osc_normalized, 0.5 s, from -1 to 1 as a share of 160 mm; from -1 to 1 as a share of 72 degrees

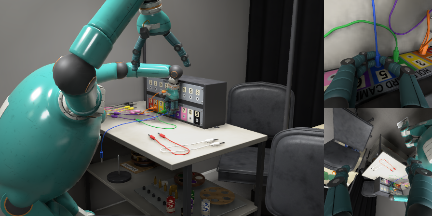R 278 -403 393, 25 25 -94, -83 55 -7, 126, tips 0 -75 146, 12 74 147, -12 74 147. L 580 378 46, -4 31 -95, -20 93 31, 6, tips 0 11 145, 12 -12 146, -12 -12 146. Base. Camera -17 -1315 490, 30 92 -23, 95 -31 0

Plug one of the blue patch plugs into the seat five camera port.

[0.000, 0.000, 0.000, 0.000, 0.000, 0.000, -1.00, 0.000, 0.000, 0.000, 0.000, 0.000, 0.000, 0.000, 0.000, 0.000, -0.041, -0.010, 0.001, 0.000, 0.000, 0.000, 1.00, 0.000, -0.007, -0.013, 0.000, -0.008, 0.008, 0.000, 0.000, 0.000, 0.000, 0.000, 0.000]
